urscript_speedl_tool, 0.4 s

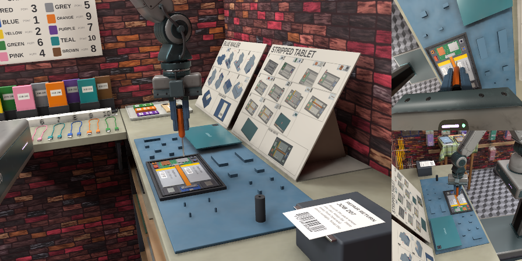R -54 242 896, 0 100 0, 100 0 -1, 15. Base. Camera 359, -2 28 96, 100 8 0

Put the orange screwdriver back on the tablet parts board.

speedl(in_tool([-0.182, 0.103, -0.030, 0.00, 0.00, 0.91]), a=5)
rq_move(255)
set_base([0.000, 0.000, 0.000])
